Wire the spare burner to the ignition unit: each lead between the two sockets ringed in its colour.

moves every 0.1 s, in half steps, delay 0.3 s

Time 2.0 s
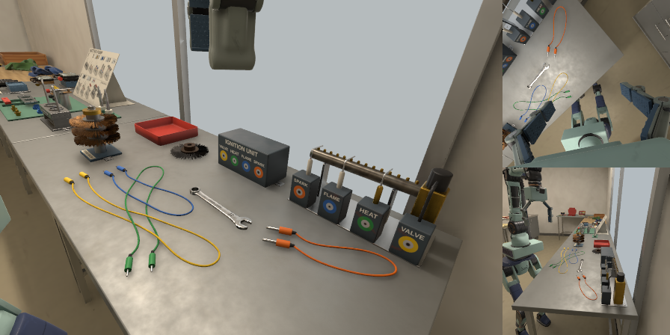C527 R493504311500600500527500404138e405434307

hold
B500498503
B502494510
B503488520
B505483530
B506478539
B508473546
B509469552
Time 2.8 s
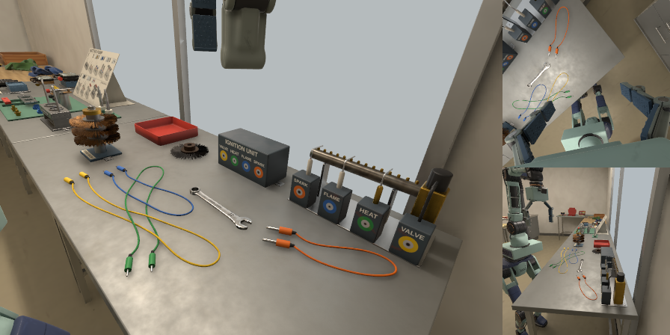C527 R494504313500600500531500405138e406434305

B510467557
B511466559
B511465560
B510467557
B510468556
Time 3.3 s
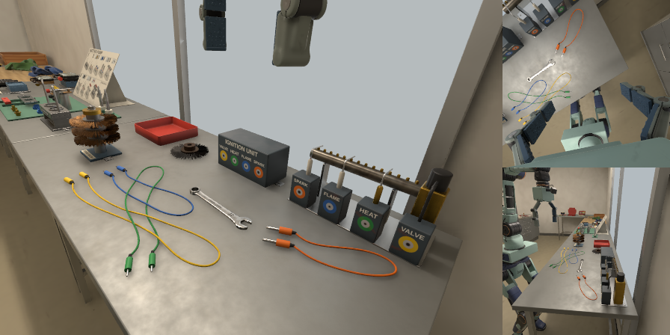C527 R499504320500600500549500413138e414434296

B509470552
B508473546
B507477539
B505484529
B503489520
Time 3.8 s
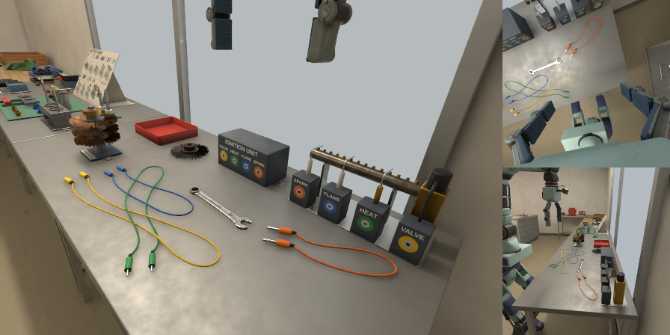C527 R504504329500600500566500425138e426434288

B501495510
hold
hold
hold
hold
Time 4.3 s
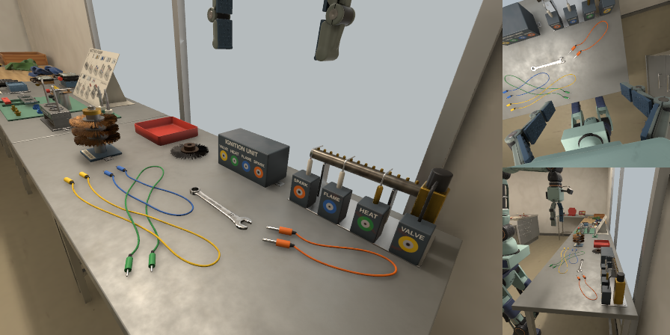C527 R505504333500600500572500431138e432434285

R521516498500488500460
R544536498500472500460
R572560499500454500460
R584578501500436500460
R577594514500422500460
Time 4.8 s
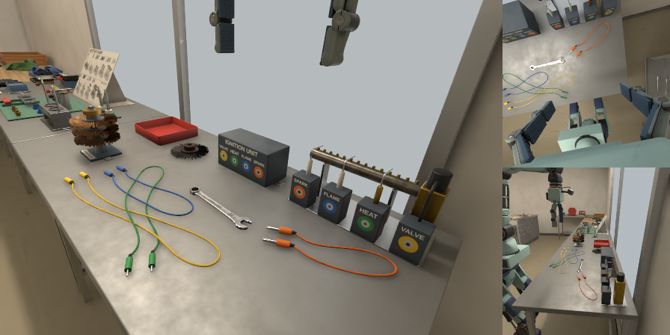C527 R508506332500600500577500436134e433435286

R558602529502414499460
R529602543501410497460
R510602554501408497460
R497600560501410497468
R494600562502412499500
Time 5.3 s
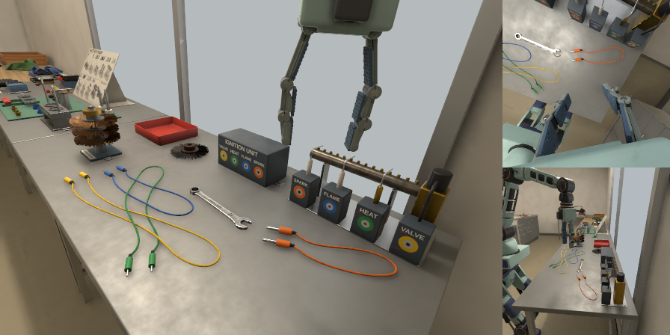C527 R526530337499600500600501499067e449441298

R494602562502412499500
R495606564502414499500
R492606563502422499500
R494604562502430499500
R495584547502452499500
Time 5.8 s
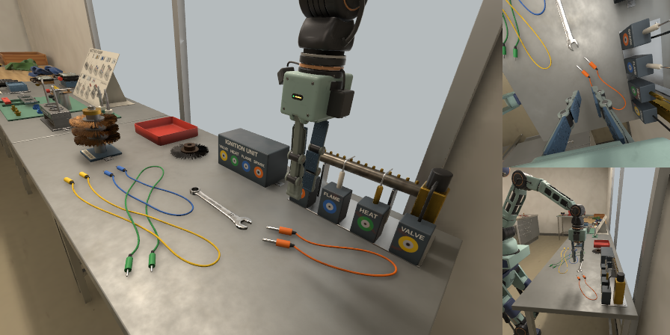C527 R526558353499600499566501575028e461449308

R497558529502474499500
R498526513
R497508504502498499500
hold
hold
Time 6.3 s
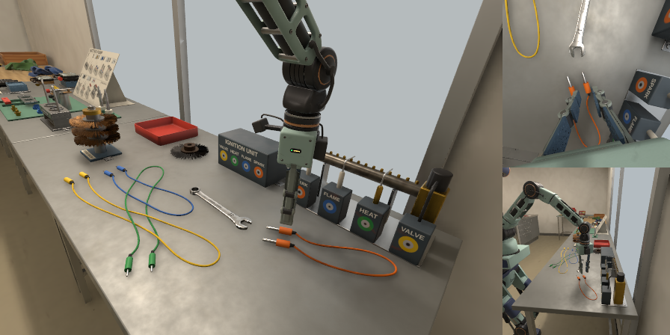C527 R525580366499600499525501597028e471461317

R508518498e503510510
R516538496
R514546497
R506540499
R500524500
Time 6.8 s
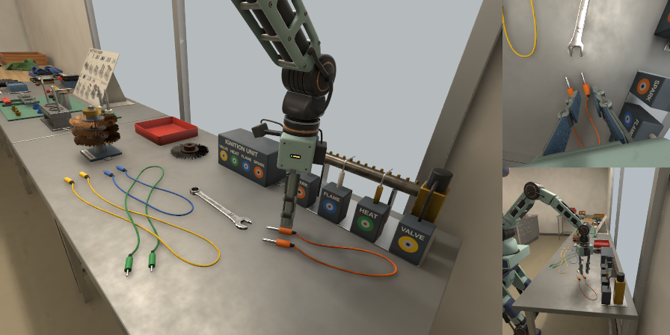C527 R525583366500600500525500597028e472462318

hold
hold
hold
R500500500499498498472
hold
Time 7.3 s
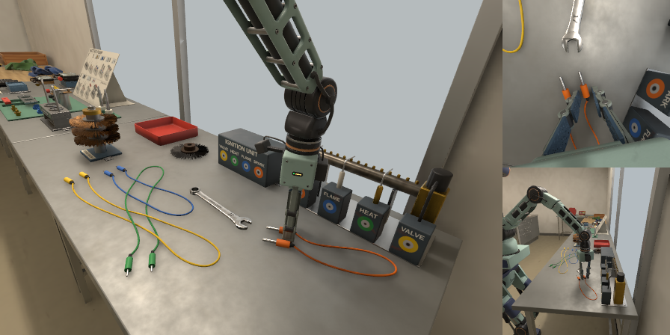C527 R527590366500600500525500597028e475467320

R500500500500500500500
hold
hold
hold
hold
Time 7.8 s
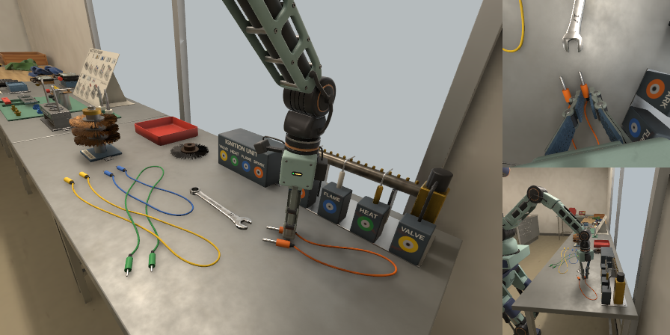C527 R527590365500600500524500597014e475467320

hold
R500496500
R498480501500506500500
R497462504500516500500
R495460507500542500500
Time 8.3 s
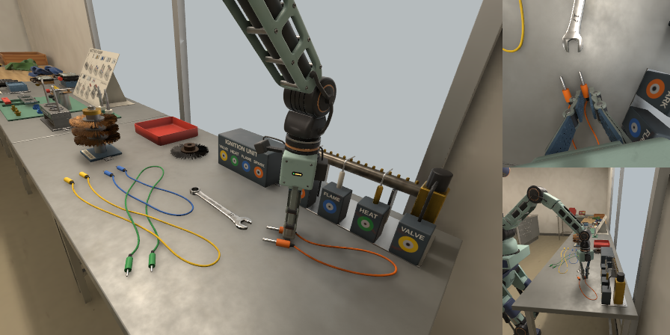C527 R527590365500600500524500597013e475467320

R493472513500570500500
R492480515500584500500
R490484516500586500500
R489490517500584500500
R490496519500584500500
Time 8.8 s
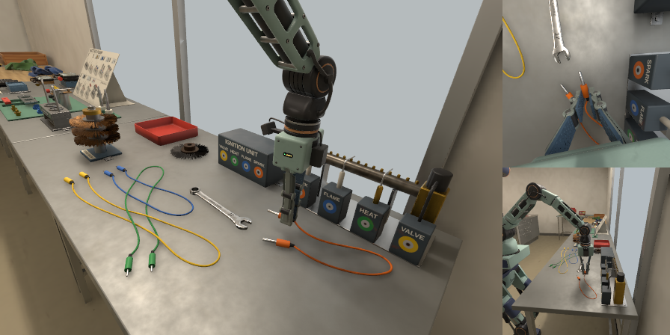C527 R525582367500600500560500580013e470463321

R490498519500586500500
R490500519500586500500e472508533
R490500521499584498500
R491500522499586498500
R494502523500584500500
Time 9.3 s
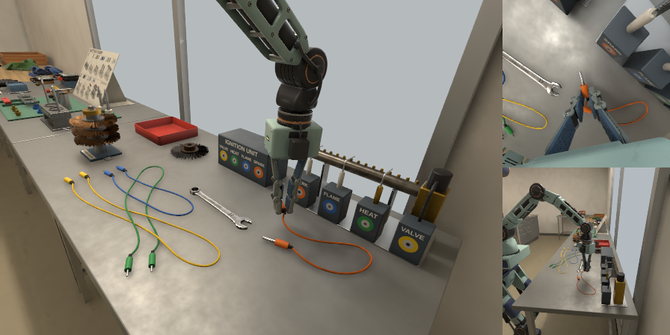C527 R522580372500600500599500511013e464463327

R500504527502580499500
R505508527502558499500
R509508522500534500500
R508504512500516500500
R505502504
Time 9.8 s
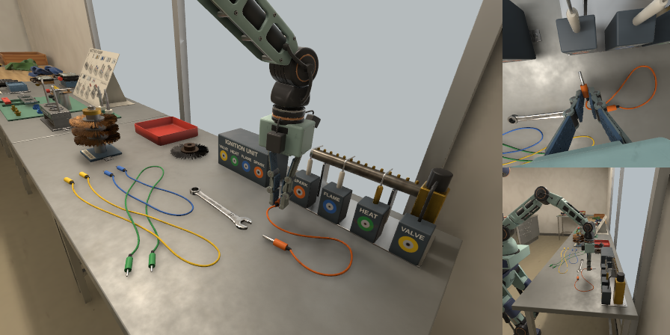C527 R521581379501600500579499439013e458467336

hold
hold
R506500503
R514500509
R515502512
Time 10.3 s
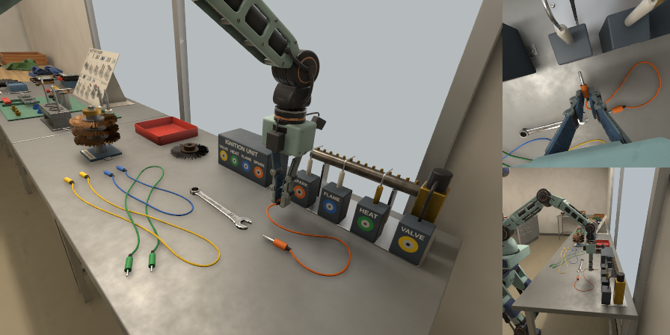C527 R522582382501600500572500430013e458471339

R515502512
R513500511
R513500511
R515500515
R516500519
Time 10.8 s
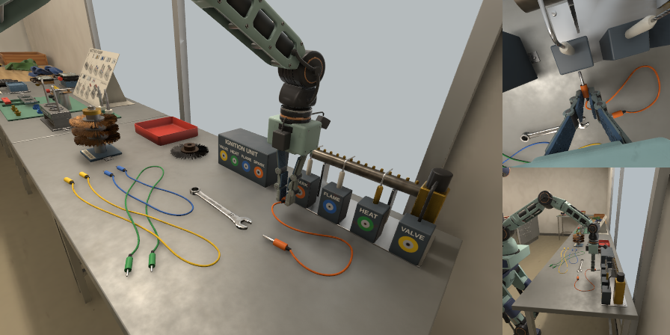C527 R526582384500600500572500431013e460474340

R518498522504498498500
R518496522
R521496523505500497500
R523494526506500495500
R524494528506500495500
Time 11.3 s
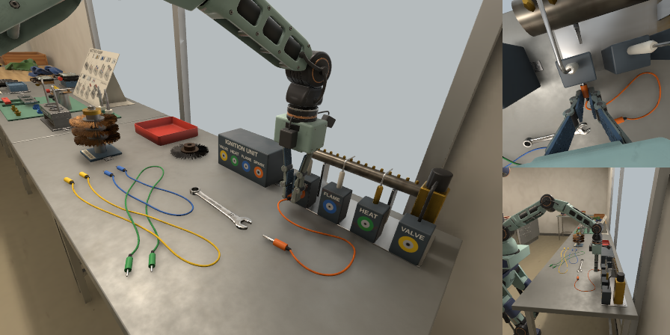C527 R530582388500600500572500431013e464479341

R525492530
R527492531508498494500
R524492528
R515494519507500492500
R507496510505500493500
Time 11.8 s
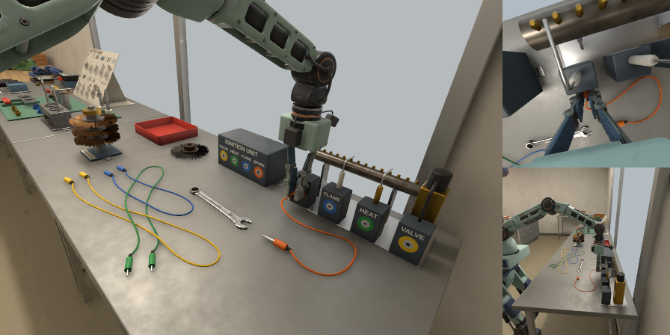C527 R532582390499600499572500431013e467484342

R500496504504500495500
R497496499503500496500
R496496497
R497496499502500499500
R497496499
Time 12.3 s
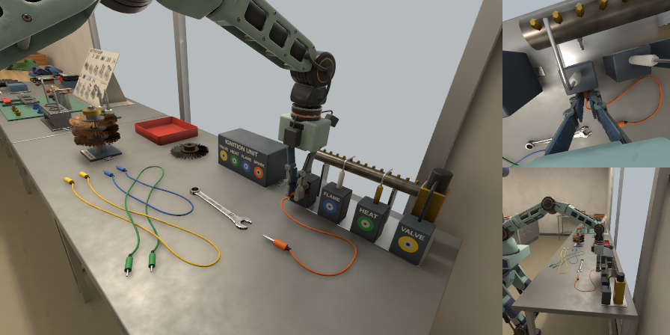C527 R532582390500600500572500431013e466482342

hold
R500498500
hold
hold
hold
R500500500
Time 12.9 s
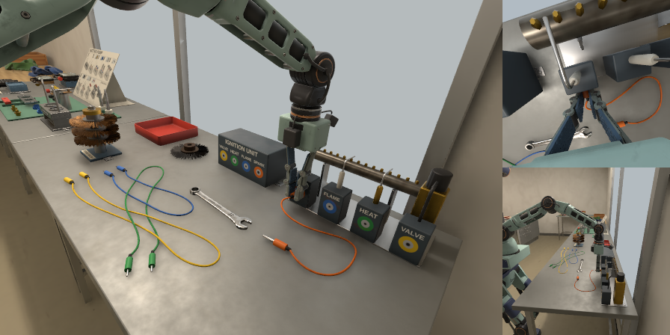C527 R532582390500600500572500431013e466481342

hold
hold
hold
R500500500500500500515
R497498499
R496496497
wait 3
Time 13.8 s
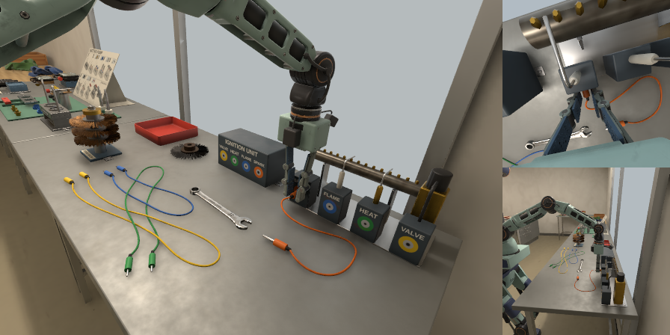C527 R532582390500600500572500431028e466481341

R498500501
R493492490500498500500
R483482475500494500500
R479476464500472500500
R480480456500440500500
R486486455498420501500
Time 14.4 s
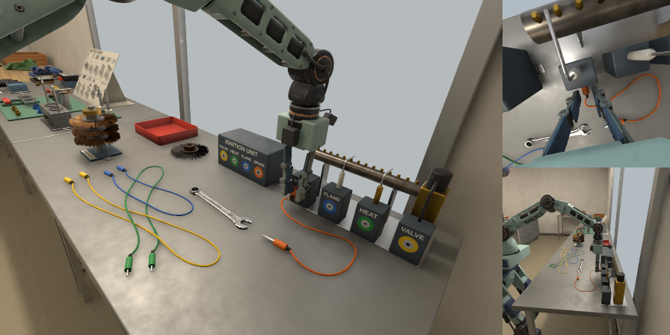C527 R530581388500600500573500431028e465479341

R489490456498414501500
R493496461498416501500
R496498462498416501500
R496498462498414501500
R497500463500414500500e508480469
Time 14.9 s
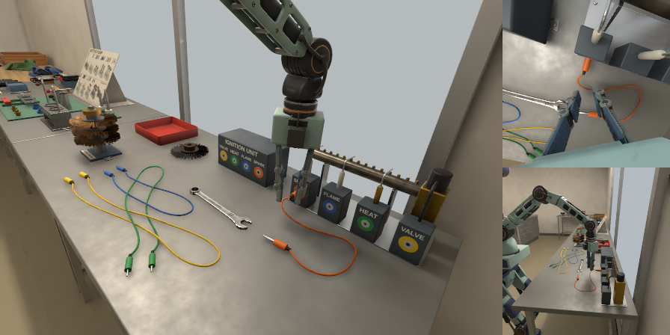C527 R526577377501600500599500488028e463467332

R497502463500414500500
R496502462498412501500
R497504459498416501500
R498506456501418502500
R497512459501432502500
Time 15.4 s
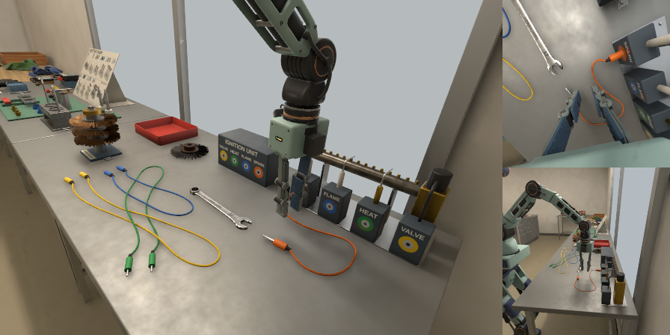C527 R525577366501600500576499565028e466460322

R499518467500456500500
R497516481498478501500
R498508492
R499502498500498500500
hold
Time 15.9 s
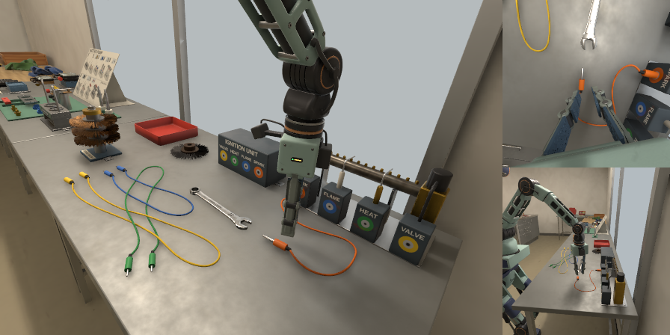C527 R524580356500600500526500597028e470457312

hold
R499502498500510500500
R495506496500526500500
R493508495500536500500
R494510497500542500500
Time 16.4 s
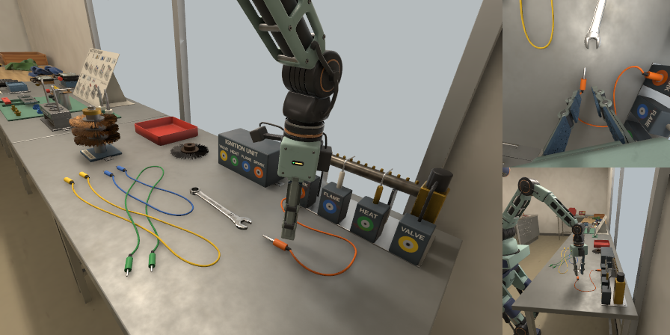C527 R524580355500600500525500597028e470457312

R495518496500538500500
R498528496500526500500
R499534498500516500500
R499534498
R499526498
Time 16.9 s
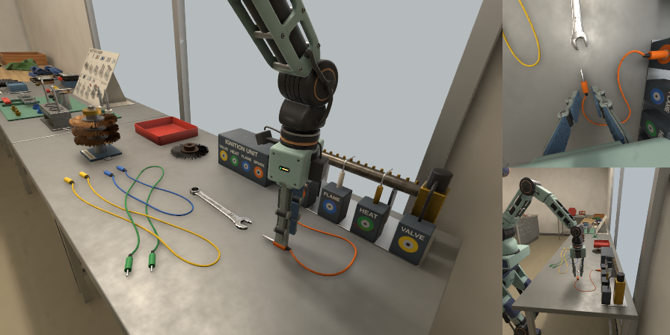C527 R522584354500600500555500584028e469457314

hold
R500502500
hold
R500500500500500500472
hold
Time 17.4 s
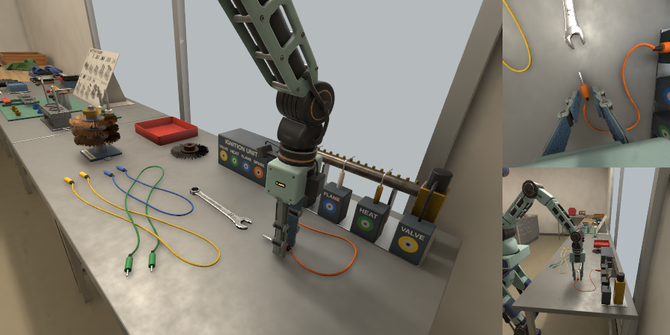C527 R522590354500600500559500581028e471461316

hold
hold
hold
hold
hold
R499484503500502500500
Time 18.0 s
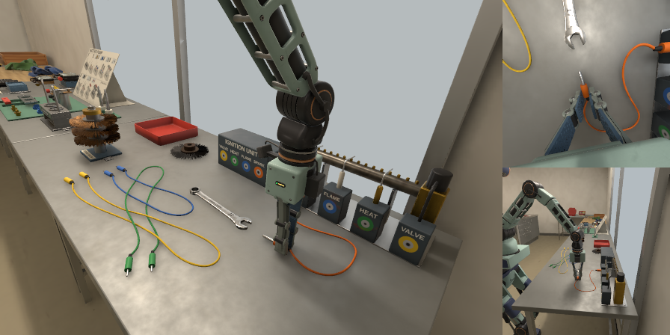C527 R522590354500600500559500581014e471461316

R498460505500506500500e478482500
R486444525500526500500e462478509
R469440557500556500500
R457454578497574499500
R452478586498582501500
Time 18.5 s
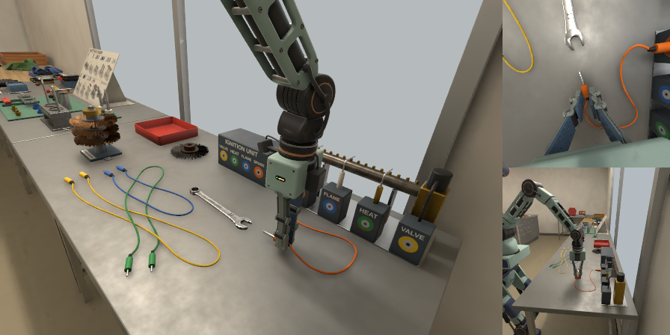C527 R522586354500600500561500579013e469459316

R454496585500586500500
R456502581502586499500
R453502583502588499500
R453502583502586499500
R456504588500584500500
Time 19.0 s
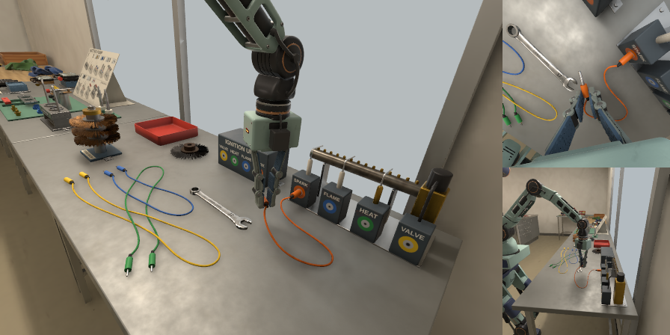C527 R511577374500600500597500524013e456458327

R459510598500582500500
R474520584502564499500
R493528560502540499500
R506522533503518501500
R506512511503506501500
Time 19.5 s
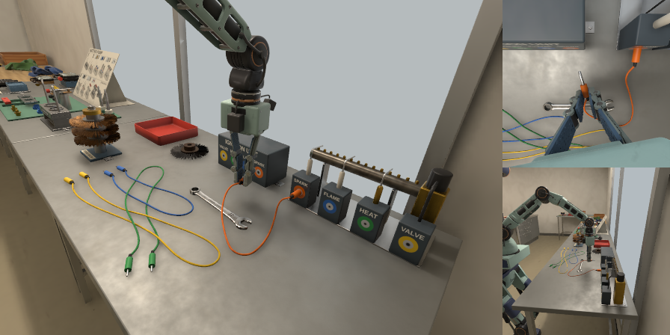C527 R499578399500600499584500446013e446468342

hold
hold
R503498501
R508498503
R513500502
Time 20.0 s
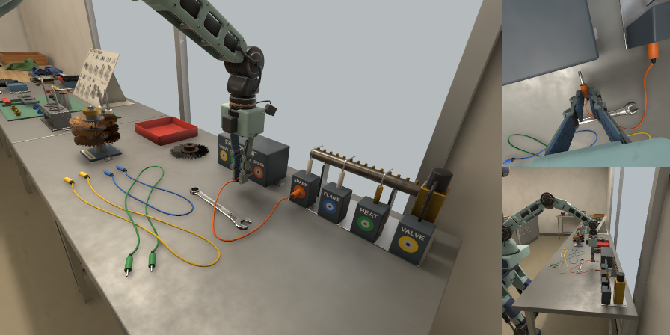C527 R498582407500600500572500431013e446475347

R511500503
R510500506
R511500508
R513500511
R515500515
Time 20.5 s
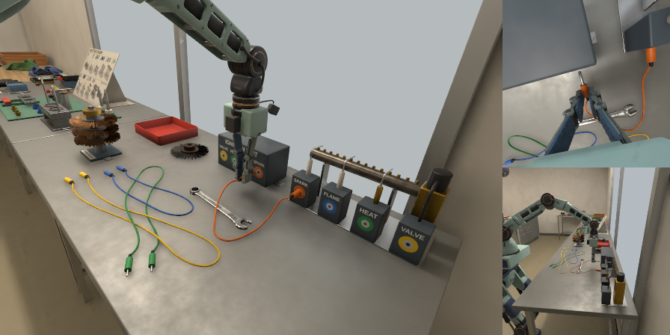C527 R500582408500600500572500431013e448476347

R519500519
R520498521501500497500
R521498523503500496500
R525498527506500495500
R527496531508500494500
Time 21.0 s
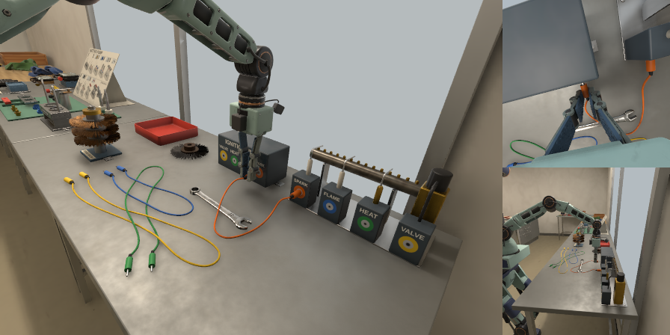C527 R503582411499600499572500431013e451481349

R535494538
R541494544510498493500
R536494540
R525494527
R516496519510500493500e487486500
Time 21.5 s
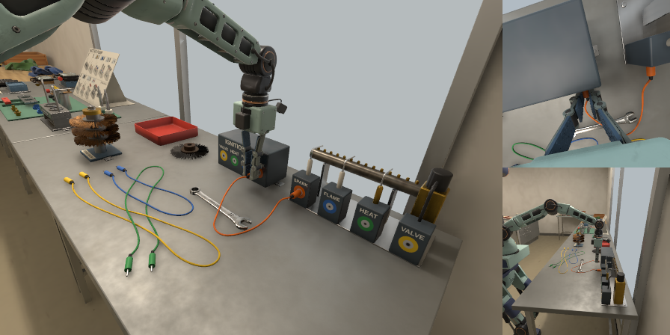C527 R506582413499600498572499430013e454487351

R507496510506500495500
R501498502503500496500
R496498497
R496498497
hold
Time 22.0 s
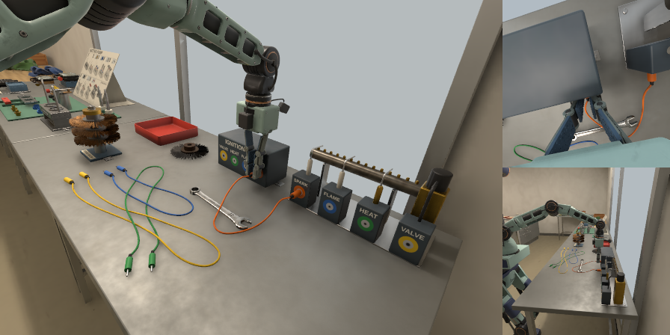C527 R507582414499600499572500430013e453487351

hold
R499498498
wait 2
R497498499500500500500
R500500500
hold
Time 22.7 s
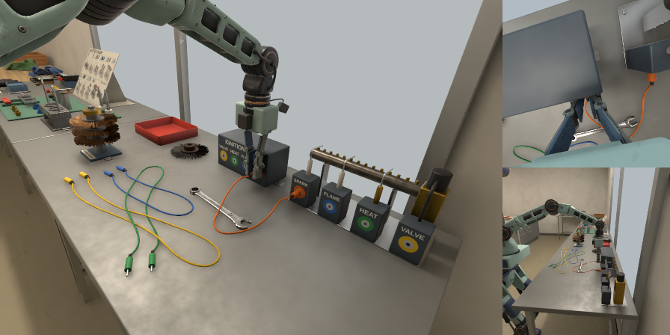C527 R507582414500600500572500431013e452486351

hold
hold
R499498498500500500515
R496498497
R496498497
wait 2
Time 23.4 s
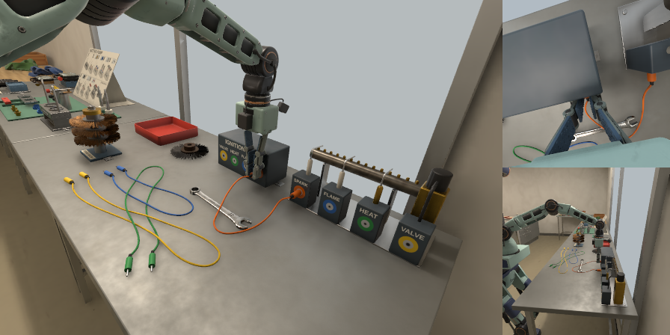C527 R507582414500600500572500430015e453486351

hold
R496496497
R480486488
R459474483500498500500
R426472489500486500500
R400478498500474500500
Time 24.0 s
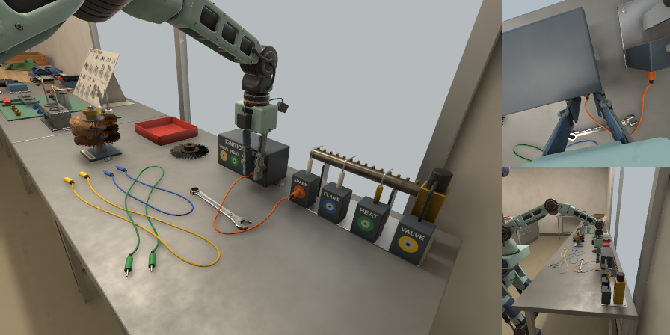C527 R506582414500600500572500430028e452485351

R387488512498458501500
R385496521497442499500
R388502527498434501500
R386502528498428501500
R387502525500424500500
